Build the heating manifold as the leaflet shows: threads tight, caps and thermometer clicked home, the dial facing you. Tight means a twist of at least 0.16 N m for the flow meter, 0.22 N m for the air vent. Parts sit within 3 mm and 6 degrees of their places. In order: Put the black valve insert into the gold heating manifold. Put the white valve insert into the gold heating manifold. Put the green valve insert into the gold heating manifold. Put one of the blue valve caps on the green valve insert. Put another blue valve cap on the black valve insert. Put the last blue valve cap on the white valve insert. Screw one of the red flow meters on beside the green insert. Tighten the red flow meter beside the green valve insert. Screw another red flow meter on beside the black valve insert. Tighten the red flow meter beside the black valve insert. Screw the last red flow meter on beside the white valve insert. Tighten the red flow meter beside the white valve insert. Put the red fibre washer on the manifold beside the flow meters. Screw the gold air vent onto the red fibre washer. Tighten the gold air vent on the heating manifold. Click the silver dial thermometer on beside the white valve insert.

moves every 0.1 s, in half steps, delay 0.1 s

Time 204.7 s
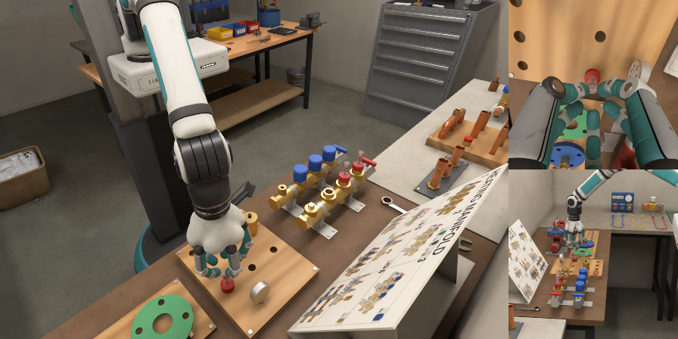C538 R476627338501600500499500400026t500479647i521493646m512517647r488517647l480494646e445501412

R498526502
R498536502
R498536500t500502500i499500500m499498500r501499500l501500500
R498530502t500505500i496502500m497496500r503496500l504501500
R498518502t500505500m497496500
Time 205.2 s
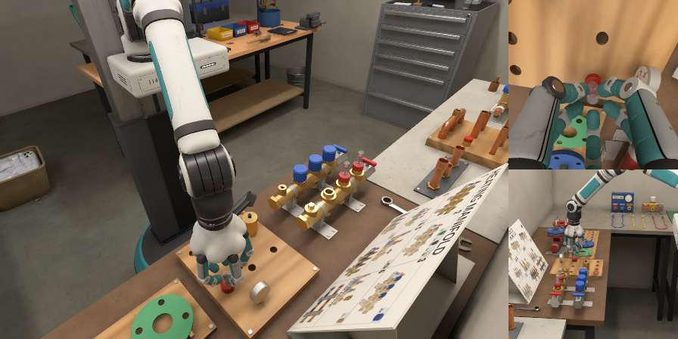C538 R476634338500600500499500400026t500479647i521493646m512517647r488517647l480494646e446506410

Rt500505500i495502500m497495500r503496500l505502500
R498500500t500505500i495501500m497496500r503496500l505502500
Ri495501500l505501500
Rt500504498i495501497m496495497r504495497l505502497
R498496502t500509494i489504493m492489492r508489492l511504493
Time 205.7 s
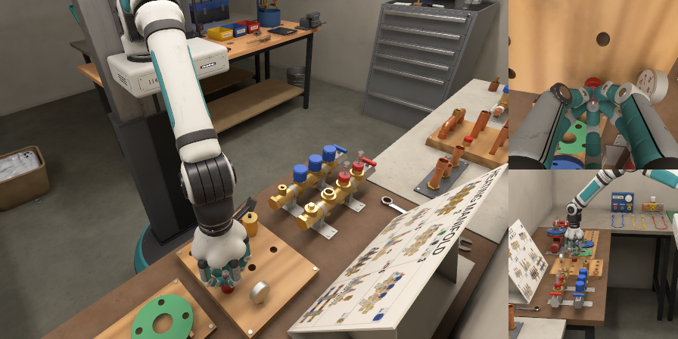C538 R476637338500600500499500400013t500486647i514495647m509512648r491512647l486495647e446507409

R498484502t500510494i488504492m491488491r508488491l512504492
R500466502t500509495i490503494m492489492r507490492l511503493
R500446502500494500500t500511493i487504491m490487489r509487490l514504491
R506434507500484500500t500513492i485505490m489485488r510486489l515505490
R525440523500474500500i484505490m489484488r511485489l517505489
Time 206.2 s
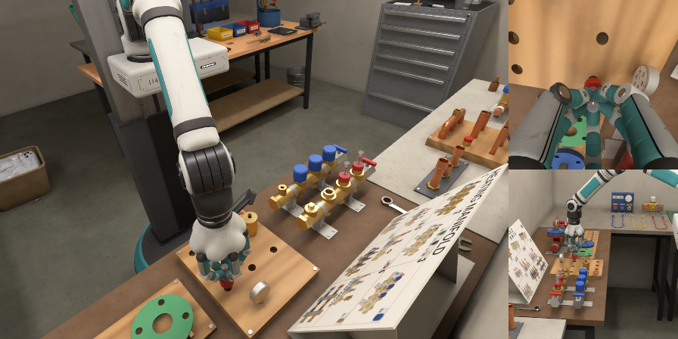C538 R476630338500600500501500400010t500487646i513496645m508511646r492511646l487496646e446503411

R547452541500468500500t500514492i484505490m489484488r511485488
R564464554500466500500
R572472561500466500500
R572478563502466500500
R572480563502464500500
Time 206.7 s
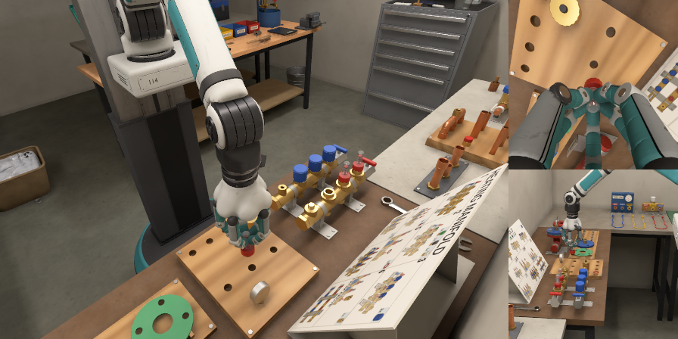C538 R490618349500600499530499404010t500487646i513496645m508510646r492511646l487496645e451493420

R574480562500464500500
R574478562500466500500
R572478563502466500500
R572478563502466500500
R574478562500466498500
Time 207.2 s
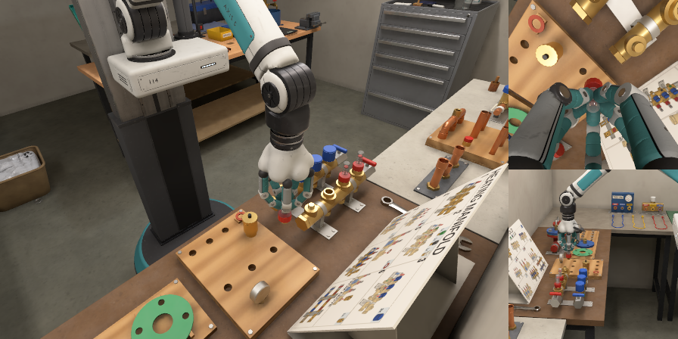C538 R510613367499600500559500420010t500487646i513496645m508510646r492511646l487496645e460488430

R574480562500464498500
R572480563500464500500
R570480561502466500500
R562488553502466500500
R550502543500466500500
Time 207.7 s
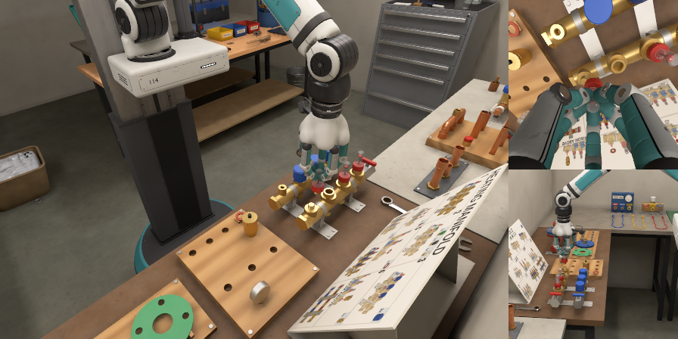C538 R531608384500600500583500444010t500487646i513496645m508510646r492511646l487496645e468487439

R530518527500472498500
R511526512502482498500
R498516502502490498500
R496504501
hold
